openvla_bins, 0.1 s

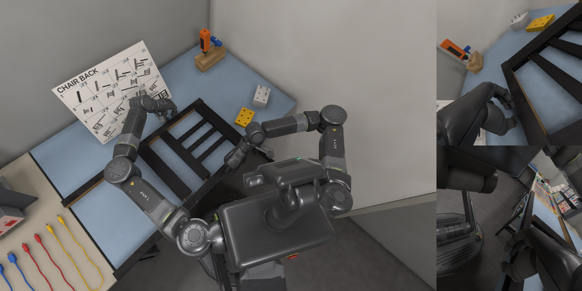R 75 109 965, -7 43 90, -68 64 -36, 19, tips 15 30 124, 23 64 125, 3 63 125, -10 40 66, -21 39 60. L -246 -149 1059, -7 41 91, -68 65 -34, 15, tips 15 -30 124, 26 -56 123, 7 -64 125, -10 -40 66, -22 -39 60. Base. Camera 930, 7 -42 -90

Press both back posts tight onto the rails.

130 130 128 128 128 128 47 128 128 128 128 128 128 128 128 128 128 128 128 128 128 128 126 126 128 128 128 128 45 128 128 128 128 127 128 128 128 128 128 128 128 128 128 128 128 128 128
